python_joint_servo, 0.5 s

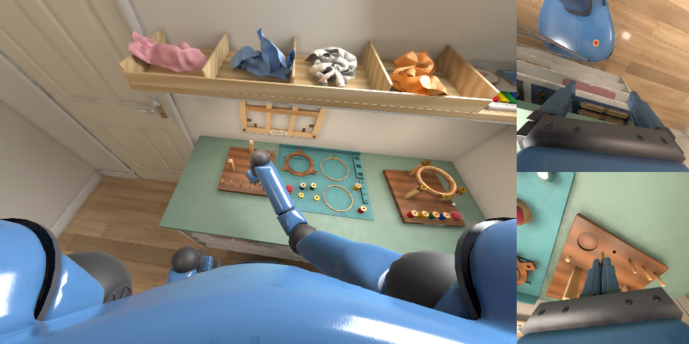R joints -26 19 87 1 -96 -6, 535 13 918, 15 9 -99, -54 84 0, 7. L joints -3 -46 136 0 -90 3, 161 212 877, 0 0 -100, 0 100 0, 94. Torso joints 752. Base. Camera 100 0 1665, 55 0 -84, 0 -100 0
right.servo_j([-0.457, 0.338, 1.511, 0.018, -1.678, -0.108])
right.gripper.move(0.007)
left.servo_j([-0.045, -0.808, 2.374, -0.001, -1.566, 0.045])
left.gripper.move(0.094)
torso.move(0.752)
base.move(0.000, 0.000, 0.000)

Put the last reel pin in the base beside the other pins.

right.servo_j([-0.510, 0.371, 1.428, 0.023, -1.627, -0.125])
right.gripper.move(0.000)
